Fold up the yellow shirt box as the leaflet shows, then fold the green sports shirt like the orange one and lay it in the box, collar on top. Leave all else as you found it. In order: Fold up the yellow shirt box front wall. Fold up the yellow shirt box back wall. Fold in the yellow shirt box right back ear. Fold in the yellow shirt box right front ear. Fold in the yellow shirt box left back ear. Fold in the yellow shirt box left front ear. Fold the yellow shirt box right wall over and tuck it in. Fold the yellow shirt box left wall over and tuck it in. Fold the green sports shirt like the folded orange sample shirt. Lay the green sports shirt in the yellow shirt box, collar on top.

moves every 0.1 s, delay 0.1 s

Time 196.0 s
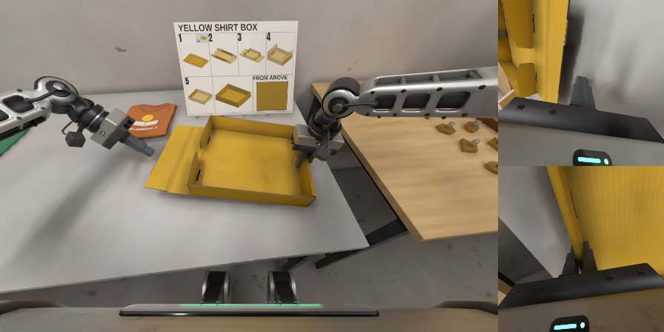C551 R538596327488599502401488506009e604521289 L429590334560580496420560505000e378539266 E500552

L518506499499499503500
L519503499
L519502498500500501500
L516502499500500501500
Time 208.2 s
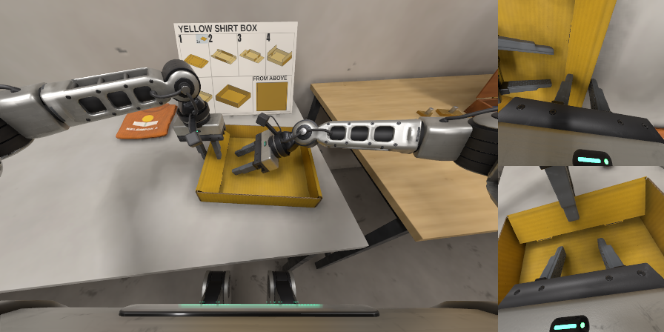C551 R489596330417556506507500600061e595542295 L473590331510600500401510507031e404536296 E500552

hold
hold
L497506500
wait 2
L497509500499500503500
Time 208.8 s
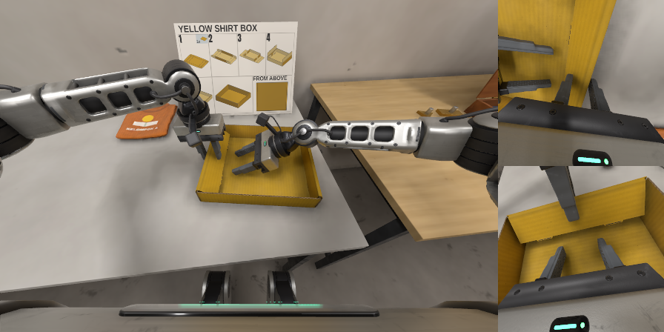C551 R489596330417556506507500600061e595542295 L473591331510600500401510506031e404536296 E500552

L496512500499500505497
L496514500500500506497
L496514500500500506500
L496514500500500506500
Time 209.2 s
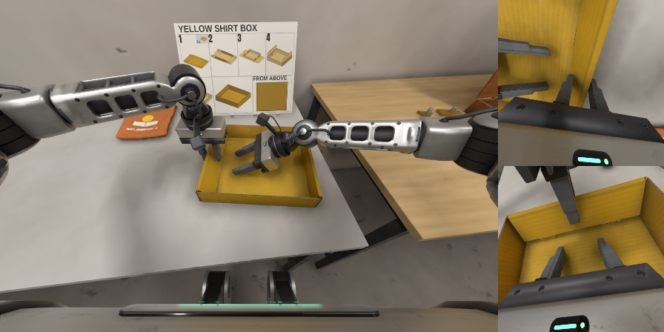C551 R489596330417556506507500600061e595542295 L473593331505600500400505507028e406536297 E500552

L496512500500499506500
L496509500
L496506501499500502500
hold
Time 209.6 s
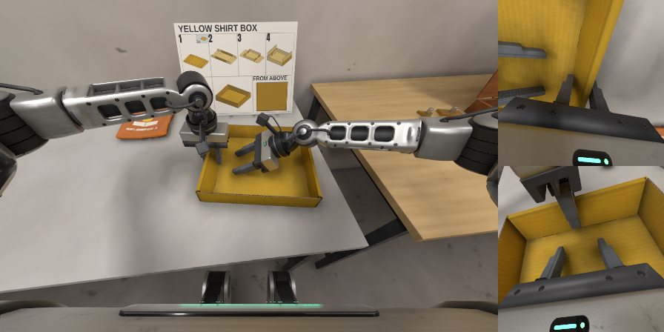C551 R489596330417556506507500600061e595542295 L473596331500600501400500506028e408537298 E500552

hold
L496503501500500500494
L494502501500500499489
L493500501499500499500
